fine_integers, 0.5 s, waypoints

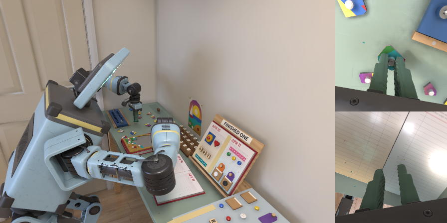R 438 -236 82, 1 0 -100, 51 -86 0, 21. L 481 314 59, 0 0 -100, -12 99 0, 11. Base. Camera 63 -1037 769, 39 82 -42, 90 -43 1
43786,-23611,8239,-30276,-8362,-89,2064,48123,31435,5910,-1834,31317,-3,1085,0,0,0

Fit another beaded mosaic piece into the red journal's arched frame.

43802,-23624,8225,-30274,-8362,-87,2064,44800,21202,7858,6598,30674,81,754,1,-1,0
